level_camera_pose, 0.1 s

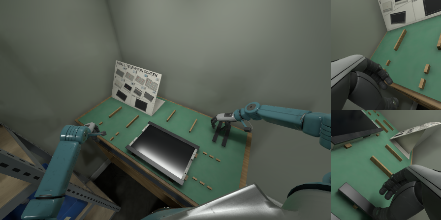R 323 600 439, -3 100 1, -85 -4 52, 28, tips 15 26 124, 24 68 125, 6 68 125. L -374 572 355, -2 100 4, 45 5 -89, 28, tips 15 -25 124, 24 -68 125, 7 -68 126. Base. Head -17 45. Camera 664, 0 71 70, 100 0 0
R581650360497600501415496552028t500500500i500500500m500500500 L407643339498600504545505411028t500500500i500500500m500500500 B500500500 E500500

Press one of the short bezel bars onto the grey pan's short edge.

R583651361497600502415497552028 Li500499500
